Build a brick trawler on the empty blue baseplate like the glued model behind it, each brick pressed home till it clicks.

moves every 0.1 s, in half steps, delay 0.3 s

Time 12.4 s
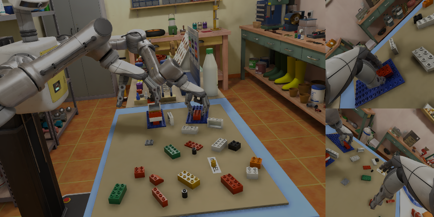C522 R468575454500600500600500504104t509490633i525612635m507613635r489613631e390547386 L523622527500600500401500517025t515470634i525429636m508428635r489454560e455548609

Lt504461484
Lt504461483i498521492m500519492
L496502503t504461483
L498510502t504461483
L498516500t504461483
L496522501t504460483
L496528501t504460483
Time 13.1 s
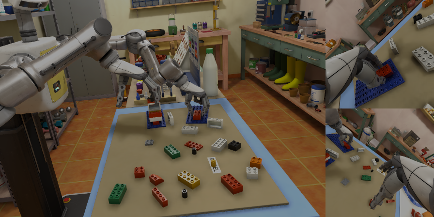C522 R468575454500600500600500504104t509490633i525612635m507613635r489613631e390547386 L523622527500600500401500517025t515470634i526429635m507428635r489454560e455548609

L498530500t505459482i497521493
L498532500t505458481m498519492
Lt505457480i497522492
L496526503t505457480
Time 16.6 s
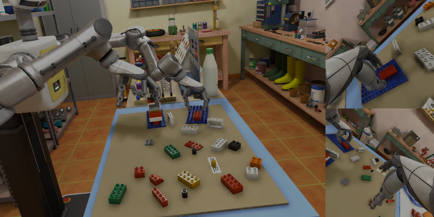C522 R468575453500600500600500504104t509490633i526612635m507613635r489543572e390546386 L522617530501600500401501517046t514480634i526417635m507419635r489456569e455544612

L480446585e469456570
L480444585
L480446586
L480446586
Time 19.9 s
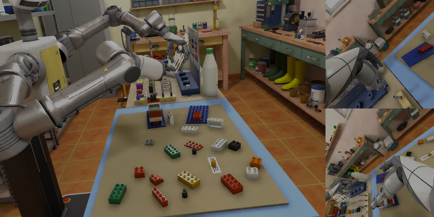C522 R487553484508514599588546487104t509490633i526612635m507613635r489543572e394564389 L508575593500600499401500517044t514479634i526419635m507419635r489456571e422515664

R599490378622540551500e517536517
R582486397602532540500e527508514
R573480413581524533500e532486509 L496500503
R569480417568522531500
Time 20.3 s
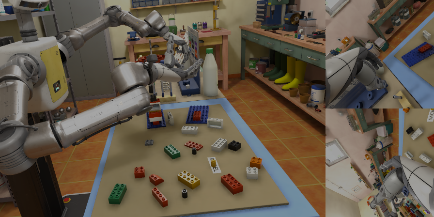C522 R513540461551442563562576520104t509490633i526612635m507613635r489543572e396576392 L508575593500600500401500517044t514479634i526419635m507419635r489456571e422516664

R567490418562522532500
R563506418561522535500e536466508
R558520421561522536500e532470509
R553538426561522540500e534462509
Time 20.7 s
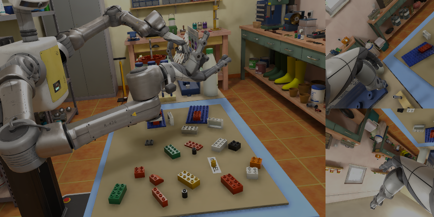C522 R532537438576435508549565557104t509490633i526612635m507613635r489543572e401574394 L508575593500600500401500517044t514479634i526419635m507419635r489456571e422516664

R545546428562524544500e532460509
R536556435562524546500e534458511
R524564449563524548500e530458511
R510566462561522551500e528460512
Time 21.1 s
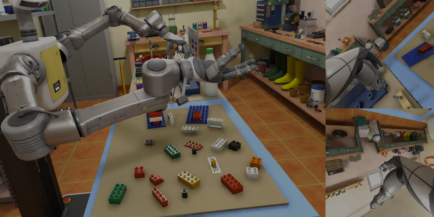C522 R546543418588463471545547576104t509490633i526612635m507613635r489543572e408567395 L508575593500600500401500517044t514479634i526419635m507419635r489456571e422516664

R499564480559520549500e524462512
R488560498559516547500e526462512
R480554512557514547500e522460512
R472546525552510546500e522462512
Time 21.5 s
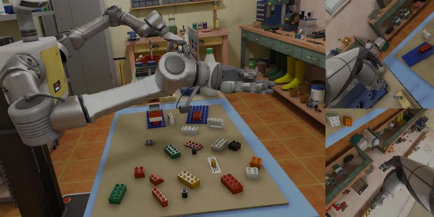C522 R553560405585515450546524585104t509490633i526612635m507613635r489543572e413559397 L508575593500600500401500517044t514479634i526419635m507419635r489456571e422516664

R467534536550508544500e520464513
R463522543550506542500e520468513 Le504504497
R459510547549504540500e521472515
R460498539550514542500e523474516
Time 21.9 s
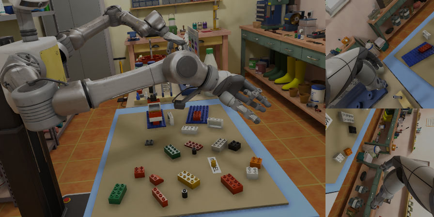C522 R548575407566562458550505586104t509490633i526612635m507613635r489543572e417550399 L508575593500600500401500517044t514479634i526419635m507419635r489456571e422515664

R471490509541530542500e526486520
R485488482530538536500e530496521
R491490473521540527500e527506518
R493490473514538522500e519502515
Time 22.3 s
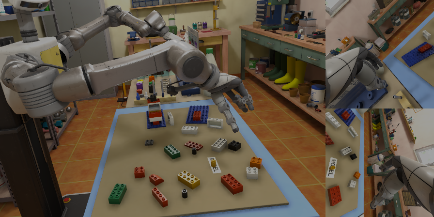C522 R539580417540590483557490581104t509490633i526612635m507613635r489543572e419543400 L508575593500600500401500517044t514479634i526419635m507419635r489456571e421516664

R492492475512534520500e517502515
R490490479511532516500e520504513
R491494483508526513500e516506512
R494496487506520511500e518502513
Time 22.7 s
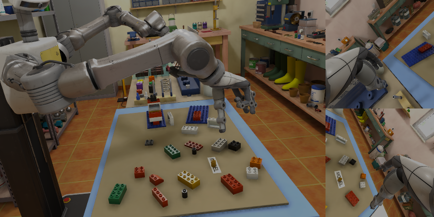C522 R536578412515599493580492559104t509490633i526612635m506613635r489543572e423543403 L508575593500600500401500517044t514479634i526419635m507419635r489456571e421516664

R494496491505516507500e516500510
R495496497503512506500e508500509
R496496499
hold
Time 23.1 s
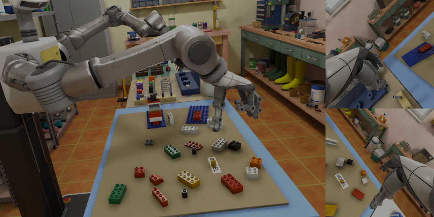C522 R534577408502600499591498541104t509490633i526612635m506613635r489543572e425543404 L508574593500600500401500517044t514479634i526419635m507419635r489456571e421516664

hold
hold
hold
hold
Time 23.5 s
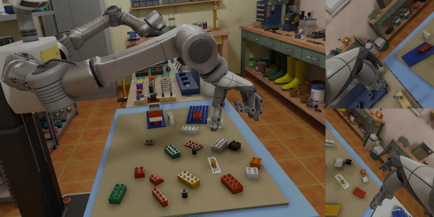C522 R534577407500600500593500536104t509490633i526612635m506613635r489543572e425542405 L508575593500600500401500517044t514479634i526419635m507419635r489456571e421516664

R494494503
R495494505
hold
R496496503
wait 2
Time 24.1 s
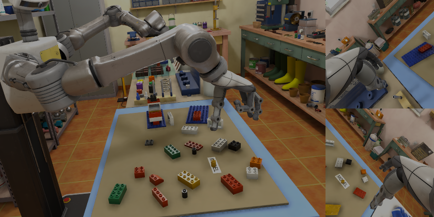C522 R534577407500600500593500536104t509490633i526612635m506613635r489543572e425542404 L508575593500600500401500517044t514479634i526419635m507419635r489456571e421516664

R496524503t501505501i500496501m500497500
R496554503t501509501i500493501m500493500
R498582502t502511500i500490500m500490500
R498600500t502510500i500490500m500489500
R498608500t502509500i500491499m500489500
R498604502t502510500i500491500m500489500
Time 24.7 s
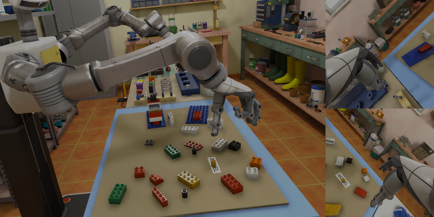C522 R533583407500600500593500536097t509495634i526608636m506610635r489543572e424545404 L508575593500600499401500517044t514479634i526419635m507419635r489456571e421516664

R496584503500502498500t502511500i500490500m500489500
R496558503t502511500i500489500m500489500
R496528503t499500500i500499500m500499500
Rt500511499i499495499m500494499r500500498
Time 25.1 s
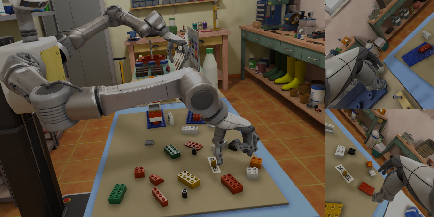C522 R534606407499600500593500536071t512508634i526595635m506595635r489543572e423556404 L508575593500600500401500517044t514479634i526419635m507419635r489456571e421516664

Rt500499500i500498500m500498500r500500499
Rt500503500i500495500m500495500
R498496502t500509499i500495500m500495499
Rt502525495i499488498m500489497r500501497
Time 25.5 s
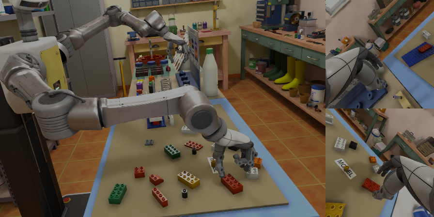C522 R533615407500600500594500535056t513516634i525588635m506588635r489543571e423560404 L508575593500600500401500517044t514479634i526419635m507419635r489456571e421516664

R496500503t500499500i500499500m501500500r500500501
R496518501i501503500
R496536501i501506501m500506502
R496542501
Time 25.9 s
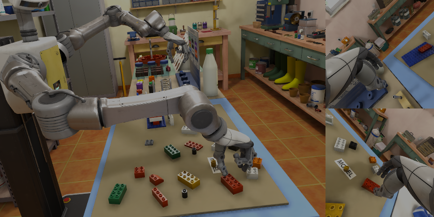C522 R534614407500600500594500535034t515528633i525579635m506579634r489544570e423560404 L508575593500600500401500517044t514479634i526419635m507419635r489456571e421516664

R496536501e512516510
R496518503e512508508
R496502503e511502506
hold
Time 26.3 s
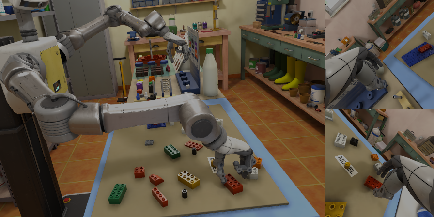C522 R533621407500600500594500535046t514520634i526582635m507583635r489543571e423564405 L508575593500600500401500517044t514479634i526419635m507419635r489456571e421516664

hold
R498498502t500502500i500498500m500498500
Rt501506500i500495500m500495500
Rt501509500i500492500m500492500
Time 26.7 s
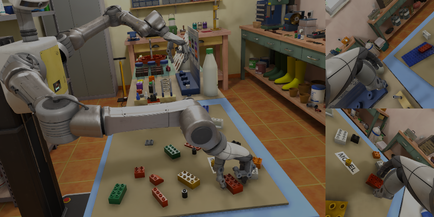C522 R533624407500600500594500535047t513519634i526582635m507583635r489543572e423564405 L508575593500600500401500517044t514479634i526419635m507419635r489456571e421516664

Rt502510500i500490500m500490500
Rt502510500i500489500m500489500
Rt500502500i499498500m500498500
Rt501518494i498493497m500493496r500500498
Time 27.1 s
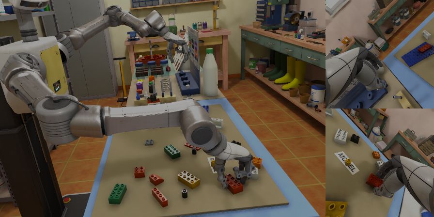C522 R533624407500600500594500535034t515526634i526576635m507576635r489543572e423564405 L508575593500600500401500517044t514479634i526419635m507419635r489456571e421516664

R496494503t504534486i497485494m499486492r500500497
R495476509t505541481i498480493m499481491r500500497
R496456523t504538483i498479493r500500497
R494456552500504500500t504539482i498477492m500479491r500500497
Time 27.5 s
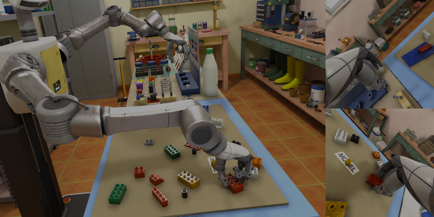C522 R533624407500600500594500535027t515530634i525573635m507573635r489543570e423564405 L508575593500600500401500517044t514479634i526419635m507419635r489456571e421516664

R493464580500510500500t504539482r500500497
R492474601500512500500t504539482m499479491r500500497
R492482609502512500500t504540482i496479493r500501497
R492486611502512500500t504540482r500501497
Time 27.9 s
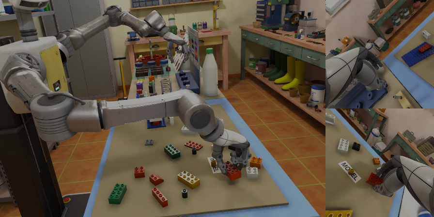C522 R533617415500600500594500533025t515531633i527572635m508573635r489543566e422561403 L508575593500600500401500517044t514479634i526419635m507419635r489456571e421516664

R490490611500512500500t504540481r500501497e524512520
R490490613500512500500t504540481r500501498e531514527
R492490611502514500500t504540481i497478492e536514533
R492490611502514502500t504539482r500502499e541516540
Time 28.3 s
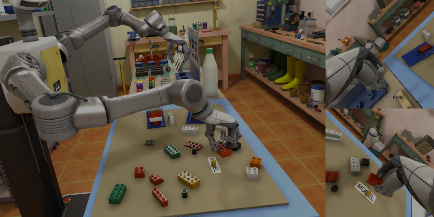C522 R531613438500600500597500524025t515531634i526572635m508573635r489544563e422562403 L508575593500600500401500517044t514479634i526419635m507419635r489456571e422516664

R492490611502512502500t504539482
R492490611500512500500t504539482
R490492609500512500500t504540481
R492490611500512500500t505540481
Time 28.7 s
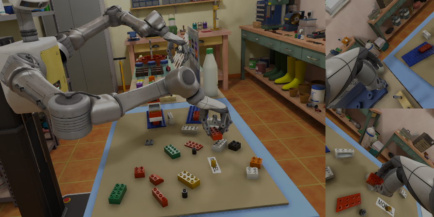C522 R530611463500600500599500513025t515531633i527572635m508573635r489546561e428564409 L508575593500600500401500517044t514479634i526419635m507419635r489456571e422516664

R492492609500512500500t505539482
R492492609500512500500t505539482e549510575
R490494611500512500500t505539482e548508581
R490498611500512500500t505540481e545512590
